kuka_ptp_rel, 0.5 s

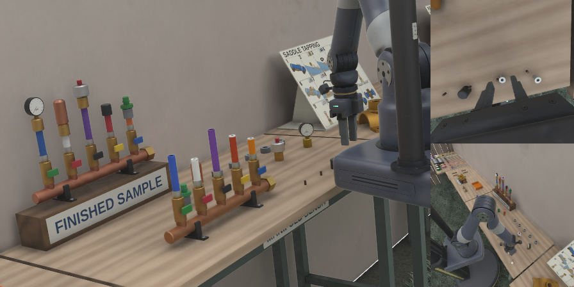R joints 22 39 113 0 28 -37, 375 -125 52, 0 0 -100, 25 -97 0, 38. Torso joints 507. Base. Camera -971 1297 562, 79 -57 -24, -60 -79 -13

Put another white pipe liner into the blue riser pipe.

PTP_REL {A1 0.01, A2 0.44, A3 0.07, A4 -0.02, A5 -0.48, A6 0.00}
